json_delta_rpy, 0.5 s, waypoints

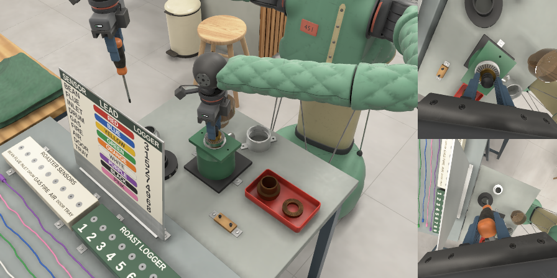R 768 -305 403, 0 1 -100, -91 -41 -1, 29. L 682 -85 165, 0 0 -100, -97 -24 0, 33. Camera 1343 394 989, -55 -42 -72, -56 83 -5

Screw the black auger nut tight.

{"right": {"position": {"x": -0.1, "y": -0.1, "z": 0.2}, "grip": 0.21}, "left": {"position": {"x": 0.8, "y": -0.5, "z": 0.2}, "rotation": {"roll": 0.3, "pitch": 0.1, "yaw": 65.4}}}
